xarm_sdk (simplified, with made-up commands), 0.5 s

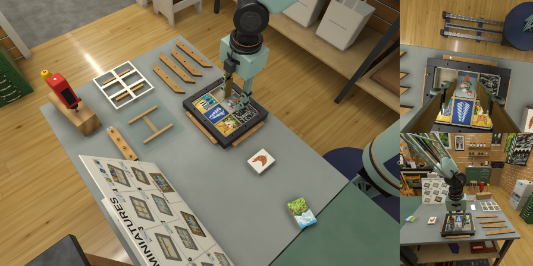R 521 -571 870, 0 0 -100, -1 100 0, 59. Base. Camera 976 -209 1583, -32 -39 -86, -78 62 1
arm.set_servo_cartesian([521.4, -571.0, 870.5, 180.0, 0.2, -179.2])
arm.set_gripper_position(284)
base.move(0.0, 0.0, 0.0)

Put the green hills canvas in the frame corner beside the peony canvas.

arm.set_servo_cartesian([536.8, -509.9, 922.1, 179.7, 0.2, -168.8])
arm.set_gripper_position(328)
